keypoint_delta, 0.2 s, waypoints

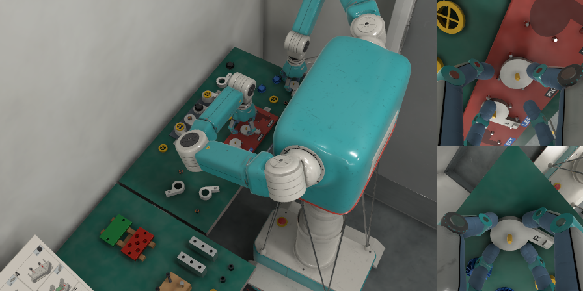R 186 1603 1347, 0 100 0, -58 0 -81, 39, tips 0 -26 123, 26 0 122, 0 26 122, -27 0 122. L -3 1570 1139, 0 100 -1, 80 0 61, 50, tips 0 32 123, 31 0 122, 0 -32 123, -31 0 123. Base. Camera 2415, -5 83 56, 100 6 0

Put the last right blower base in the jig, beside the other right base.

R499500500497501496503501502t500502500i498500500m500498500r501500500 L464491481512501490490501508t500500500i501500501m500500500r499500501 B500500500
